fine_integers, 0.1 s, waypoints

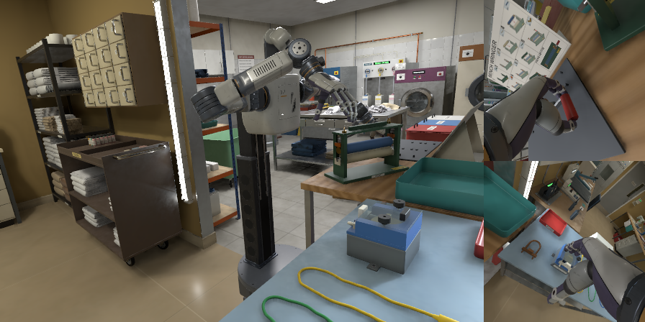R 518 -339 325, 0 0 -100, 100 0 0, 96, tips 15 -12 123, 21 106 124, 4 106 125, -13 107 122, -28 104 102. L 413 455 65, 0 34 -94, -100 4 1, 55, tips 15 -11 124, 23 -81 125, 6 -81 125, -10 -41 57, -21 -41 52. Base. Camera 912 -1178 444, -66 70 -26, 74 67 -8
51792,-33934,32457,22219,22204,-6,9600,1499,-1203,12307,2110,10564,12424,397,10633,12532,-1252,10668,12163,-2812,10436,10222,41305,45523,6509,-19932,20714,3613,5524,1522,-1090,12448,2346,-8121,12533,588,-8107,12546,-953,-4079,5697,-2141,-4061,5193,0,0,0

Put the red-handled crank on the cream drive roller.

51723,-33940,32426,22219,22203,0,9600,1492,-1200,12307,2112,10562,12425,393,10631,12533,-1256,10666,12164,-2815,10434,10224,41283,45490,6546,-20027,20619,3498,4114,1808,-4838,11573,2248,-6120,12234,551,-6211,12095,-962,-4045,5735,-2057,-3967,5276,-21,982,0
